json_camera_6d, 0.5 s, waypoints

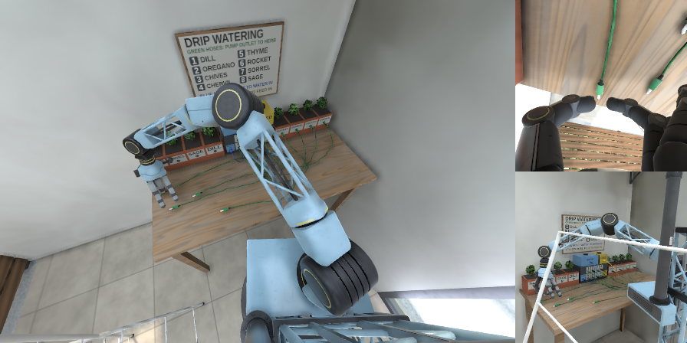R -496 84 871, -10 72 68, 67 55 -49, 16, tips 0 -21 157, 30 125 157, 0 19 160, -30 125 157. Base. Head -2 54. Camera 1605, 0 -59 -81
{"arm": {"position": [-0.496, 0.084, 0.871], "rotation": [0.732, -0.410, 0.544, 0.674, 0.554, -0.490], "gripper": 0.016, "thumb": [0.000, -0.021, 0.157], "index": [0.030, 0.125, 0.157], "middle": [0.000, 0.019, 0.160], "ring": [-0.030, 0.125, 0.157]}, "base": [0.000, 0.000, 0.000], "head": [-0.028, 0.938]}

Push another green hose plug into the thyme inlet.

{"arm": {"position": [-0.486, 0.105, 0.906], "rotation": [0.732, -0.410, 0.544, 0.674, 0.553, -0.490], "gripper": 0.016, "thumb": [0.000, -0.021, 0.157], "index": [0.030, 0.125, 0.157], "middle": [0.000, 0.019, 0.160], "ring": [-0.030, 0.124, 0.157]}, "base": [0.000, 0.000, 0.000], "head": [-0.028, 0.938]}
